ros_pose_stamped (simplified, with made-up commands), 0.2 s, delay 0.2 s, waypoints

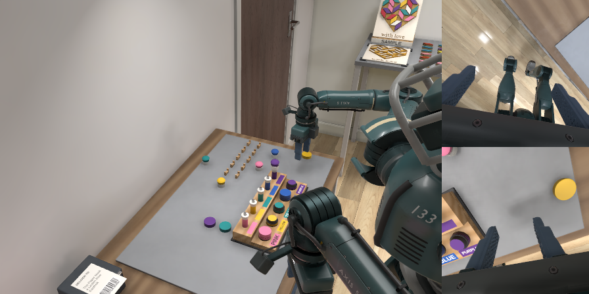R 153 -555 90, 0 1 -100, -69 -72 -1, 50. L 376 153 287, 0 0 -100, 0 -100 0, 110. Base. Camera 556 577 913, -9 -82 -56, -99 12 -3
right_pose: {position: {x: 0.1527, y: -0.5546, z: 0.0895}, orientation: {x: -0.928, y: 0.373, z: 0.002, w: 0.004}}
right_gripper: {position: 0.0505}
left_pose: {position: {x: 0.3761, y: 0.1532, z: 0.2869}, orientation: {x: 1.000, y: 0.000, z: 0.000, w: 0.001}}
left_gripper: {position: 0.1100}
base: {forward: 0.0000, left: 0.0000, turn_left: 0.000}

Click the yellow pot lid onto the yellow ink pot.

right_pose: {position: {x: 0.1145, y: -0.6205, z: 0.0695}, orientation: {x: -0.914, y: 0.405, z: 0.000, w: -0.002}}
left_pose: {position: {x: 0.3755, y: 0.1529, z: 0.2865}, orientation: {x: 1.000, y: 0.000, z: 0.000, w: 0.001}}
base: {forward: -0.0001, left: -0.0002, turn_left: 0.000}
